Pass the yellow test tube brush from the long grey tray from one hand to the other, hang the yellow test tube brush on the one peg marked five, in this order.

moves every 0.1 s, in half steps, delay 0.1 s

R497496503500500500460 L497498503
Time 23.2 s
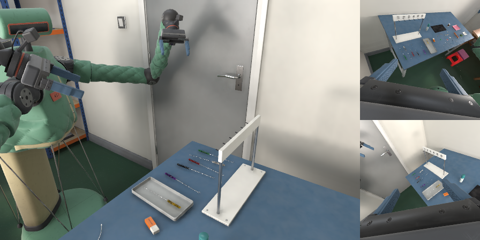C525 R432548409576552539541508409110e336627355 L494552540511567426403490476110e447608655

R507512505500506503460
R519536507499514508460
R535562510501520513460
R543578510500526516460
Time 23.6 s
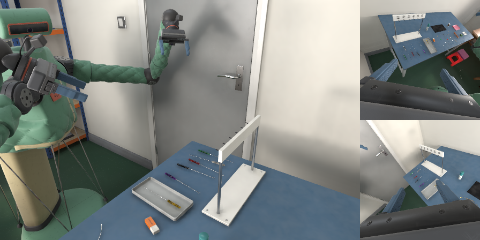C525 R437556410576556532532510406061e334627355 L494552540511567426403490476110e447608655

R546586510499530517469
R547588512499532517500
R549590513500532518500 L497496503
R547588512500532518500e490446482
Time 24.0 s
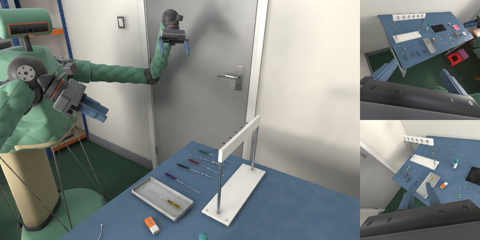C525 R448576413573566514507513401030e331624354 L494552540511567426403490476110e447608655

R547588512500532518500
R546590513499532520500
R546588513499532520500
R546586513499530517500
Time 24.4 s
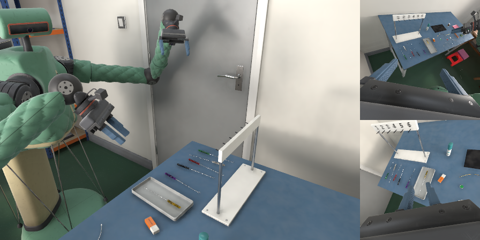C525 R459597415564577497481512402030e332607349 L494552540511567426403490476110e447607655

R540576513500528516500
R531562508501524513500
R524550506501518510500
R524548506501518510500e551320516
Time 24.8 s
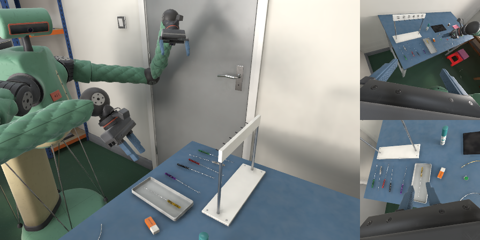C525 R467612417554583486463509408030e338577347 L494552540511567426403490476110e447607655

R526550509499520511500e569316528
R529556512501520513500e593340543
R532562512501522513500e606380549
R532570509501522513500e611410552
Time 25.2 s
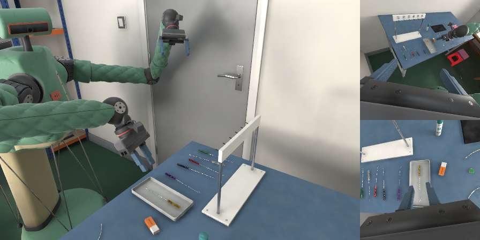C525 R474625418544587478448505415030e354545354 L494552540511567426403490476110e447607655

R533580511501522513500e621432557 L497496500
R527582506499518511500e606464546
R520580501501510507500
R510568496
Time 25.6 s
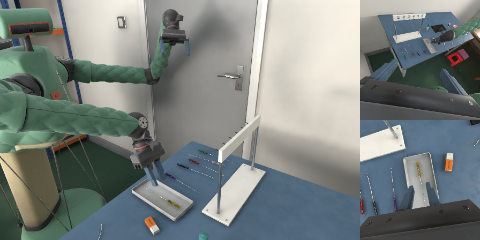C525 R481644419533591473437500422030e375537363 L495552540511567426403490476110e447607655

R503548497500502500500
R500524500
hold
hold
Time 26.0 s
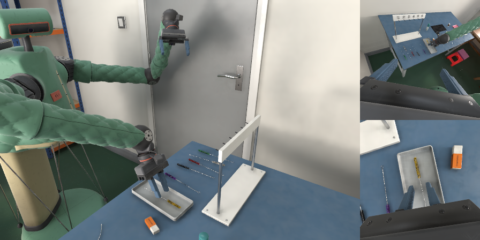C525 R482652419532591473436500423030e379538364 L494552540511567426403490476110e447607655

hold
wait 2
L497498503
R494492500
hold
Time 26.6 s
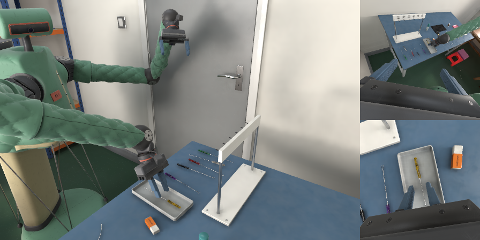C525 R482652419532591473436500423030e378538364 L494552540511567426403490476110e447607655

L497496503
hold
hold
hold
R499500498
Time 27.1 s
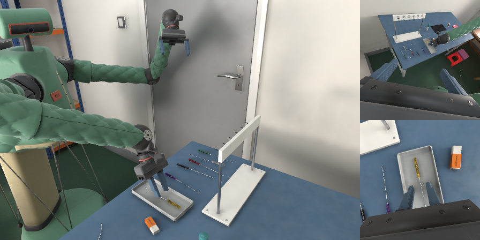C525 R481651419532591473436500423030e378538364 L494552540511567426403490476110e447607655

R500504497
R502504496
R502504499500498500500
R502504499
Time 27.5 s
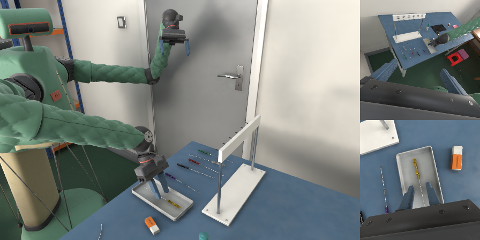C525 R482653418532591473437500423030e379539364 L494552540511567426403490476110e447607655

R500506497
R502506496
R502504496
R500502500
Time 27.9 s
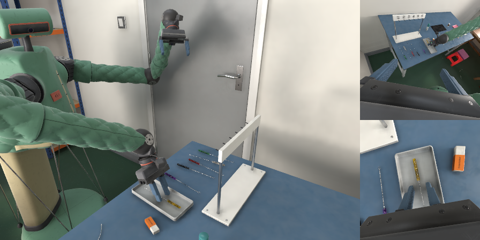C525 R483655417532591474437500422030e379539364 L494552540511567426403490476110e447607655

R498504501
R498504501
R498496501
hold
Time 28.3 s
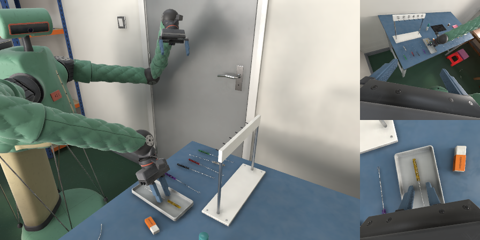C525 R483655417533591473437500422030e380539364 L494552540511567426403490476110e447607655

hold
hold
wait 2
R497496500500500500469
hold
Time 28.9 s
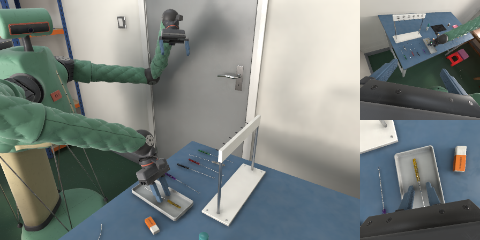C525 R483655417532591474437500422030e380539364 L494552540511567426403490476110e447607655

R498494501
hold
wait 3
R496496501
hold
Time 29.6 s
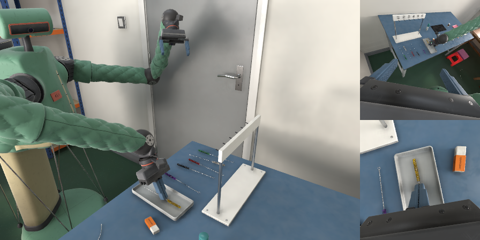C525 R483655417532591474437500422000e379539364 L494552540511567426403490476110e447607655

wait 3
R498496501
R500496503
hold
hold
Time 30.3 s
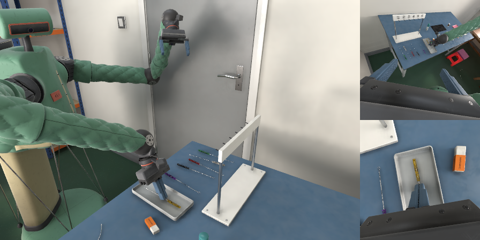C525 R483655417532591474437500422000e380539364 L494552540511567426403490476110e447607655

hold
R498470501 L494510484492500494460
R498444504 L491526463483500486460
R499428514507502502500 L488538447479502481460
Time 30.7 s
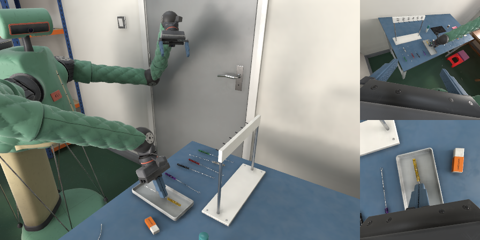C525 R483649417533591474437500422000e377538364 L494555536514561422403493477102e446613655

R503426524518504506500 L487544440473502478460
R506436537525508507500 L486550432469500477460
R508454543529508509500 L486550432469500477473
R509460547532508509500 L486548432469502477500e467610452
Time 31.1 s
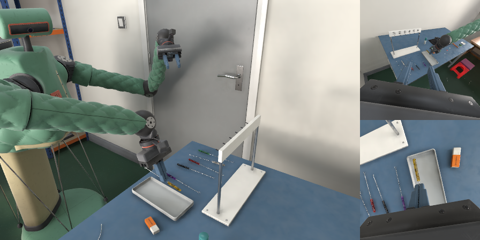C525 R485636424527596488433510426000e374536363 L491566521522541412403505477035e441633649

R508462546532508509500 L485548434471502475500e461610446
R507460547532508509500 L483548435471500475500
R508456549533508508500 L485548437469500477500
R509456547533508508500 L485546437469502477500
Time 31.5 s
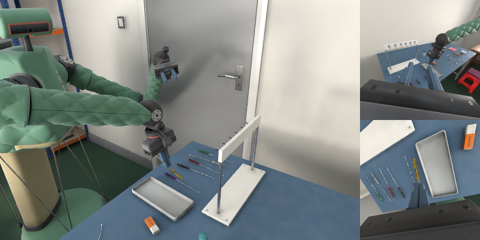C525 R487628434520597511427522435000e374537362 L489577506527516405404517476035e432656638

R508458546532508509500 L483548435469502477500
R509458547533508511500e520518501 L483550435469500477500
R508456549535506510500 L485548437469500477500
R508458546533508508500 L483546438471500475500
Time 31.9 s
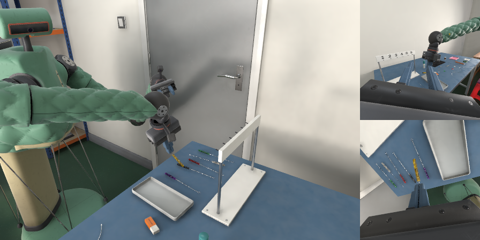C525 R489620444514593534422532446000e375540362 L486588492526489404408528472035e419675625

R508456546531508508500 L482546439472500477500
R507460542528506508500 L483544441472502480500
R506468534524506506500 L487538448474500480500
R506472529521506506500 L493522443480500483500
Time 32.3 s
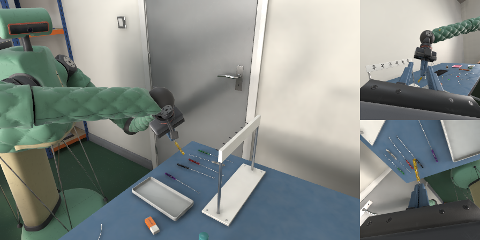C525 R491612453512585551417537458000e377541362 L483598479522466409414536465035e411685617

R504474526517504504500 L498500428485500489500
R501480520513502502500 L504482422491500492500
R498490510 L506474439
L505478464
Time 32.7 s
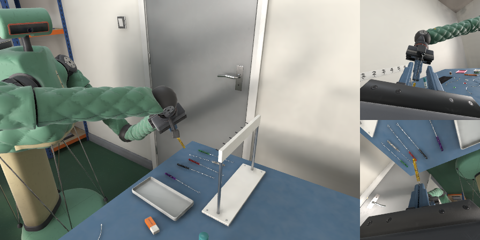C525 R492609456511580559416539463000e378542362 L484597463520458411416539463035e410686599

R498494504500500500500 L502488487
hold
hold
hold
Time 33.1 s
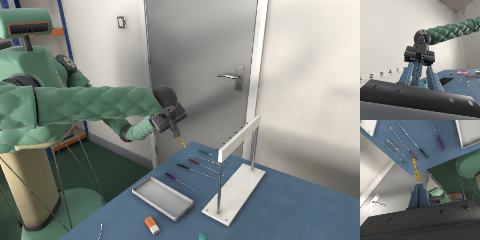C525 R493608457511580559416539463000e378542362 L484596461520458411416539463035e411685598

hold
hold
R497498503 L495492504
hold
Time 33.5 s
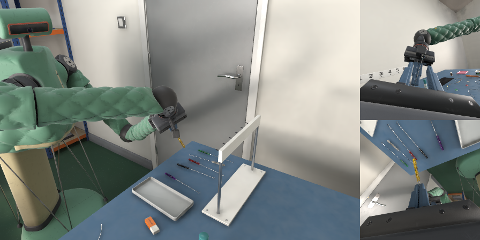C525 R492609456511580559416539463000e378542362 L484595461520458411416539463035e412684598

hold
L497496503
hold
L497496503500500500465
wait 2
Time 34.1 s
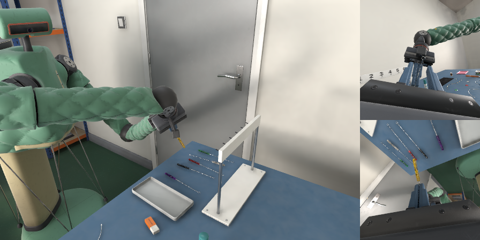C525 R492609457511580559416539463000e378542362 L484595462520458411416539463022e412684598

hold
hold
hold
R498496501500500500530
hold
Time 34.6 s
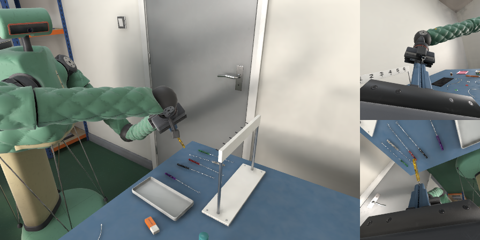C525 R492609457511580559416539463002e378542362 L484595462520458411416539463000e412684598

hold
R497496503
Le503498495
Le523482520
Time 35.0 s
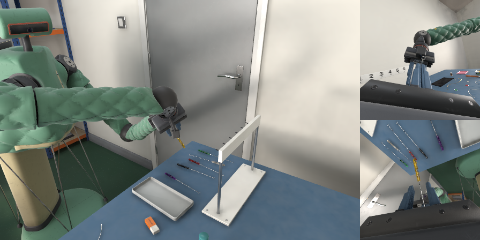C525 R492609457511580559416539463030e378542362 L484595462520458411416539463000e412684599

Le541466541
Le544460544
Le537462537
Le531468526
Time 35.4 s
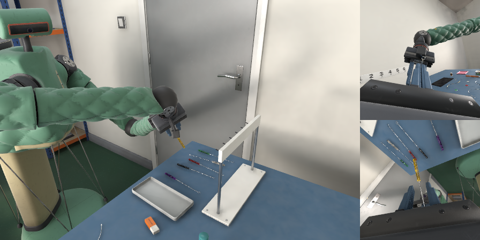C525 R493609457511580559416539463030e378542362 L484595462520458411416539463000e422675610

Le524474519
Le518480511
Le512484505
R495486494 L495496504e506492500
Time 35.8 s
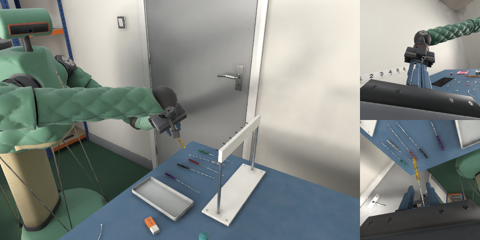C525 R493609457511580559416539463030e378542362 L484595462520458411416539463000e427669616

R493462477e492508494 L497498508e497502497
R486442459e478510487 L498502510501500502500e497506500
R473436447e464512483 L502506511501498504500e502496509
R460440442e455520478 L513508502502492509500
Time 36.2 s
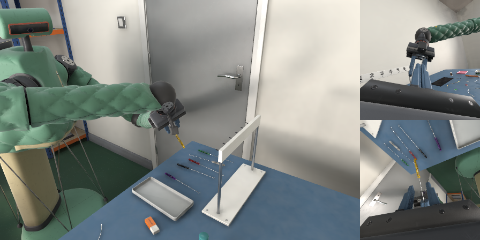C525 R490600450511580559416539463030e370545359 L484596463521459411415538463000e428667620

R448448440e445532473 L531508481505486515500
R441456438e442540473 L545508461507482520500e580380510
R438460440e444544475 L550508451510480523500e583366492
R437464443e448548479 L556508451511478525500e573370474
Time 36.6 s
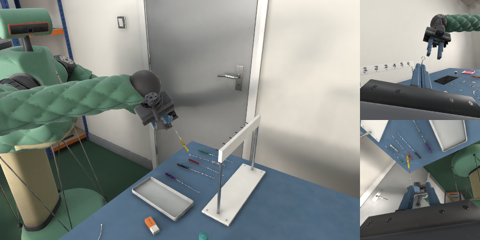C525 R479590436511580559416539463030e355554352 L492599457535466413416529455000e443644623

R443468449e457544484 L556508451511478525500
R450470458e465540488 L557508450511476528500
R462476469 L555510450511476528500
R474482480 L553508448511478525500
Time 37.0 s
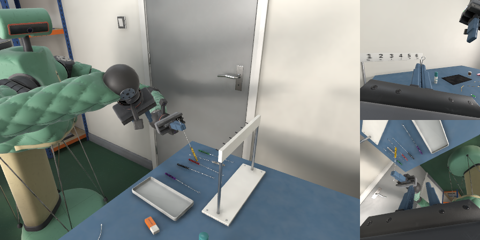C525 R468584425511580559416539463030e345565349 L505601446554481418420517443000e454621613

R486490493 L552508450511478525500
L552506450509478526500
L550508451509478526500
R497496503 L547508451511478525500
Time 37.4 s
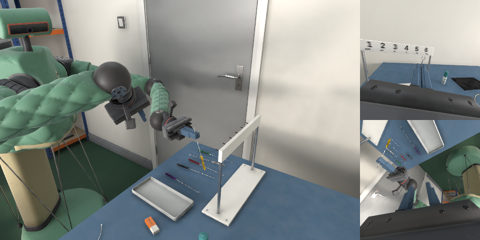C525 R466583423511580559416539463030e344566348 L517604434569498428428507431000e458605597

L543506455510480523500
L537502463507482520500
R497496503 L528502471506486516500
L517502483504492510500
